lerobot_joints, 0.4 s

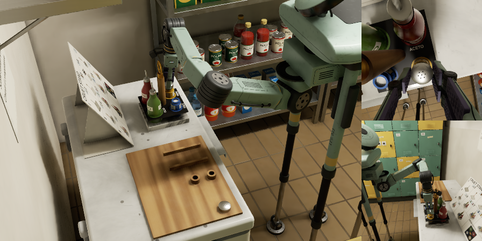R joints -16 113 78 104 73 93 -76, 606 -308 130, 14 -4 -99, -26 -97 0, 38. Torso joints 611. Camera 982 1162 1181, -21 -74 -64, -95 31 -4
{"j1.pos": -16.3, "j2.pos": 112.6, "j3.pos": 77.8, "j4.pos": 104.4, "j5.pos": 72.8, "j6.pos": 93.3, "j7.pos": -76.2, "grip.pos": 32, "t1.pos": 610.8}

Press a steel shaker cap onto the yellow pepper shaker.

{"j1.pos": -16.5, "j2.pos": 112.1, "j3.pos": 78.3, "j4.pos": 105.0, "j5.pos": 72.9, "j6.pos": 93.0, "j7.pos": -76.3, "grip.pos": 23, "t1.pos": 610.8}
